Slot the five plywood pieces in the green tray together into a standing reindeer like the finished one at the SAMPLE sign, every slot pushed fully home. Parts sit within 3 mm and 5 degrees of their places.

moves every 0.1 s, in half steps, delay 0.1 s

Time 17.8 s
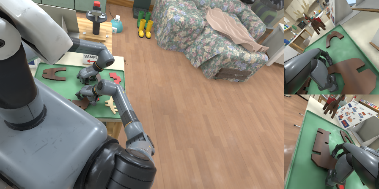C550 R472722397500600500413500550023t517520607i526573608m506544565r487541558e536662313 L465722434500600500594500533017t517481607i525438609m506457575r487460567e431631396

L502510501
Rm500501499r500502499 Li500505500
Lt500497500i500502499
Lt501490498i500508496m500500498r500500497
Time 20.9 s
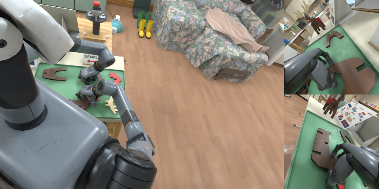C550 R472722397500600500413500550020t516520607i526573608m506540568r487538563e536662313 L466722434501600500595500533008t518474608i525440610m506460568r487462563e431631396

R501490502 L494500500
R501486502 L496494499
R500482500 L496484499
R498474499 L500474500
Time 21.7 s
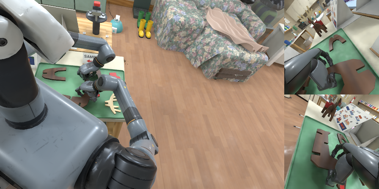C550 R472711397500600500413499550020t516520608i526573608m506540568r487538563e540660314 L465712434500600499595500533007t517474608i525439610m506460568r487462563e426625399

R499474498 L500474500
hold
R500500500
hold
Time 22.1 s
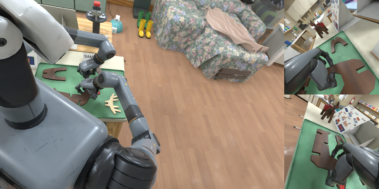C550 R472708397500600500413500550020t516520608i526573608m506540568r487538563e540659314 L465709434500600499594500533007t517474608i525439610m506460568r487462563e425623399

R500498500 L498498501499500498500
R502486499501498504500 L492492502498502492500
R502472501504494507500 L485486504494504487500
R507460504505492511500 L474484503493506483500
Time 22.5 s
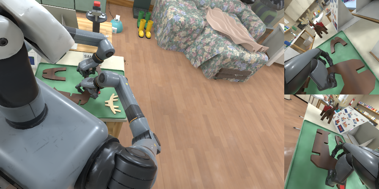C550 R472705398497600502412497548020t516520608i526573608m506540568r487538563e541659314 L464707435505600497595496531007t516474608i525439610m506460568r487462563e421622400

R515452510506490515500 L465484502496510480500
R526448518508492521500e520490498 L460486499499512475500
R535448528507494525500e523488500 L457484496502512470500
R551458540504498530500 L453486488506514469500
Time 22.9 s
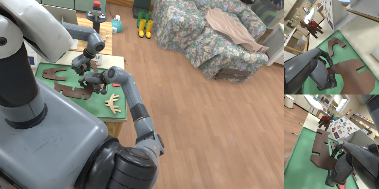C550 R477694402483598507411482542020t516520608i526573608m506540568r487538563e545657314 L456704434523597495595479524007t516474608i525439610m506460568r487462563e403617399

R562470549502504535500 L451486481508516469500
R564492550498512538500 L451486472509518466500
R562508549496516538500 L450488462512518468500
R559520546495518535500 L452490447512520470500
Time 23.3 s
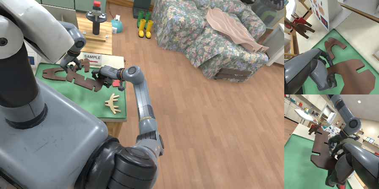C550 R490691413457590508423459548020t516520608i526573608m506540568r487538563e543658315 L446701428545589497589455510007t516474608i525439610m506460568r487462563e381609390

R551526540495520533500 L458490433510522470500
R540524532496520528500 L469490419506522471500
R532520526498518523500 L478492408505522474500
R526514520499514519500 L490492405502518477500
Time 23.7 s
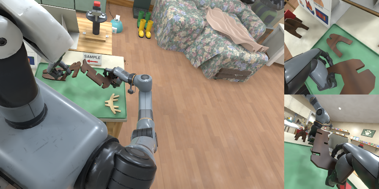C550 R499696420440579513441445559020t516520608i526573608m506540568r487538563e538657318 L439699411563578494577437493007t516474608i525439610m506460568r487462563e366596376

R518510513500512515500 L499492409498516480500
R510506507500508508500 L504494418494514487500
L507494429490510494500
L504492443491506498500
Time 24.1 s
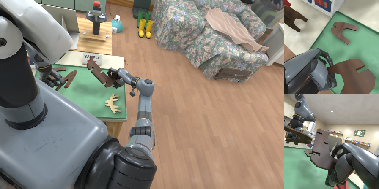C550 R501697422435574517449441562020t516520608i526573608m506540568r487538563e536657319 L440697392569570485570429488007t516474608i525439610m506460568r487462563e362590370

L501492454493506498500
L501496473496504499500
hold
hold
